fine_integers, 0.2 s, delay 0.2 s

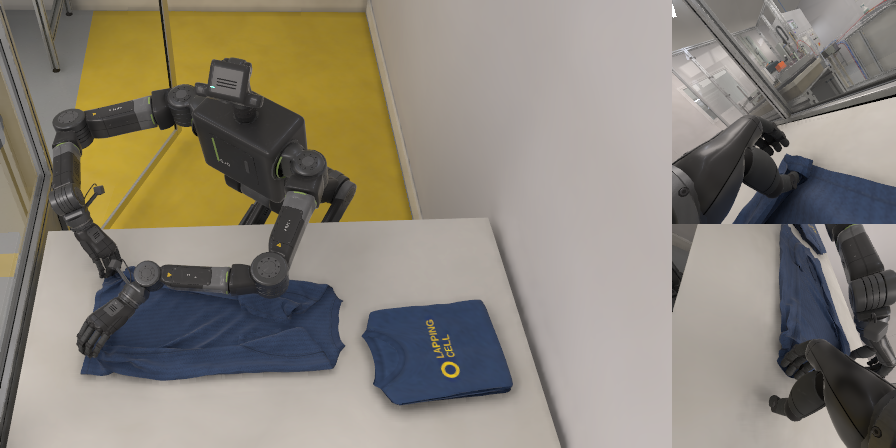R 525 -140 819, 15 -6 -99, -8 99 -7, 45, tips 15 19 124, 20 83 125, 4 75 125, -12 75 122, -28 77 109. L 732 37 845, 53 -5 -85, -85 8 -53, 41, tips 15 -19 124, 21 -74 125, 4 -75 125, -12 -75 122, -28 -77 109. Base. Camera 1249 968 2465, -57 -31 -76, -55 83 8
52460,-14026,81942,-1258,29910,-925,4466,1502,1942,12445,2025,8341,12512,410,7475,12523,-1239,7484,12200,-2765,7686,10903,73221,3650,84541,-18210,20075,-5720,4056,1509,-1886,12414,2118,-7425,12536,399,-7458,12512,-1236,-7486,12180,-2772,-7699,10906,0,0,0

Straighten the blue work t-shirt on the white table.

52456,-13968,83104,-1263,29931,-946,4049,1472,1928,12503,2094,7455,12566,398,7496,12514,-1261,7422,12157,-2757,7693,10899,72837,3753,87088,-18202,20577,-5399,4042,1495,-1909,12398,2123,-7417,12486,378,-7541,12508,-1253,-7501,12196,-2775,-7704,10908,0,0,-3
